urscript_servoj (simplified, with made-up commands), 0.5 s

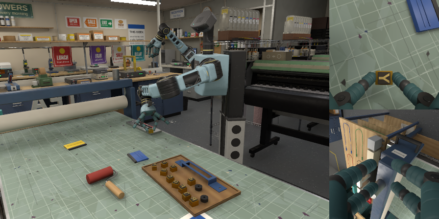R joints 147 80 -101 115 88 -108 -113, 420 -402 454, 52 -24 -82, -63 54 -56, 18, tips 19 -17 131, 19 17 131, -19 17 131, -19 -17 131. L joints 76 38 -95 105 73 -115 -95, 395 233 89, -16 55 -82, 96 28 0, 112, tips 19 92 115, 19 -92 115, -19 -18 132, -19 19 132. Torso joints 720. Base. Camera 318 1440 514, 0 -97 -26, -100 1 -3
right: servoj([2.5710, 1.3944, -1.7684, 2.0154, 1.5295, -1.8825, -1.9757])
right: rq_move(213)
right: set_thumb([0.019, -0.017, 0.131])
right: set_index([0.019, 0.017, 0.131])
right: set_middle([-0.019, 0.017, 0.131])
right: set_ring([-0.019, -0.017, 0.131])
left: servoj([1.3348, 0.6576, -1.6666, 1.8374, 1.2718, -2.0027, -1.6562])
left: rq_move(0)
left: set_thumb([0.019, 0.092, 0.115])
left: set_index([0.019, -0.092, 0.115])
left: set_middle([-0.019, -0.018, 0.132])
left: set_ring([-0.019, 0.019, 0.132])
set_torso([0.720])
set_base([0.000, 0.000, 0.0000])

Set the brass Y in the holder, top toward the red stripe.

right: servoj([2.5730, 1.3939, -1.7663, 2.0151, 1.5325, -1.8851, -1.9755])
right: rq_move(214)
right: set_index([0.019, 0.017, 0.132])
right: set_middle([-0.019, 0.017, 0.132])
right: set_ring([-0.019, -0.016, 0.130])
left: servoj([1.4432, 0.3809, -1.7442, 1.1680, 1.9422, -1.7815, -0.8565])
left: set_thumb([0.019, 0.092, 0.116])
left: set_middle([-0.019, -0.007, 0.128])
left: set_ring([-0.019, 0.008, 0.128])
